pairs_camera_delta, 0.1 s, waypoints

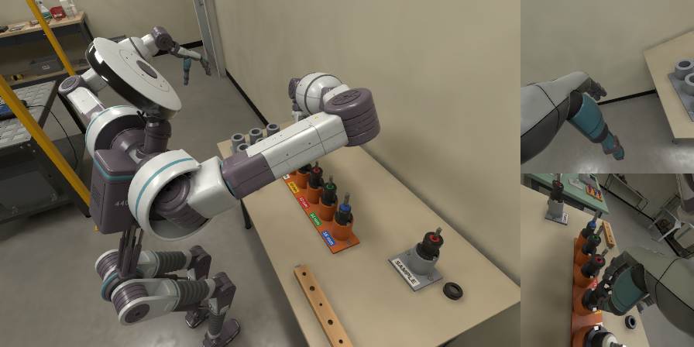R 186 -89 1147, 10 73 68, -14 68 -71, 40, tips 22 28 153, 34 88 154, 9 89 154. L -333 -512 1467, 10 73 68, -74 51 -44, 119, tips 22 14 152, 30 -130 154, 6 -130 154. Camera 916, -10 -73 -68

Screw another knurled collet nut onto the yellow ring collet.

R: position x=+1 y=+14 z=+14 rotation rx=+0.0 ry=+1.0 rz=+0.4 grip=-15 thumb thumb_x=+3 thumb_y=+30 thumb_z=-9 index index_x=-1 index_y=-16 index_z=-4 middle middle_x=-1 middle_y=-15 middle_z=-5 | L: position x=-1 y=+0 z=-1
